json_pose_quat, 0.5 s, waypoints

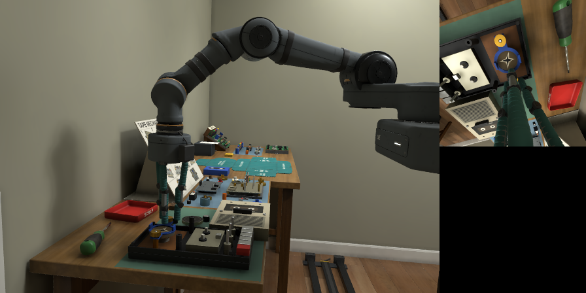R 640 18 64, 1 0 -100, 90 43 1, 28. Base. Camera 399 845 350, 14 -98 -13, -99 -15 3
{"arm": {"position": [0.640, 0.018, 0.064], "rotation": [0.003, 0.533, 0.846, 0.001], "gripper": 0.028}, "base": [0.000, 0.000, 0.000]}

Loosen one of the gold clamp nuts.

{"arm": {"position": [0.641, 0.018, 0.065], "rotation": [0.001, 0.912, 0.411, 0.004]}}
